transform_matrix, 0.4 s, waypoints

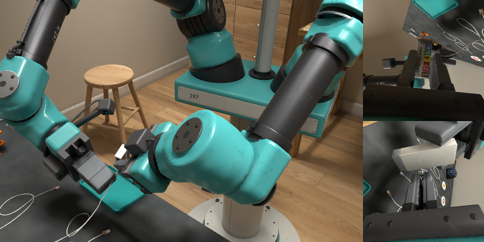R 744 -36 932, 14 93 -33, 37 26 89, 5. L 710 0 962, -21 -82 -53, 93 0 -37, 24. Camera 1086 300 1330, -75 -41 -52, -48 88 0
right matrix: -0.918 0.369 0.142 0.744 0.250 0.262 0.932 -0.036 0.307 0.892 -0.333 0.932; gripper: 0.005
left matrix: -0.308 0.927 -0.213 0.710 0.574 0.003 -0.819 0.000 -0.759 -0.375 -0.533 0.962; gripper: 0.024

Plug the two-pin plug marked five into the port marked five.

right matrix: -0.920 0.364 0.144 0.742 0.250 0.263 0.932 -0.036 0.301 0.893 -0.333 0.933; gripper: 0.000
left gripper: 0.000
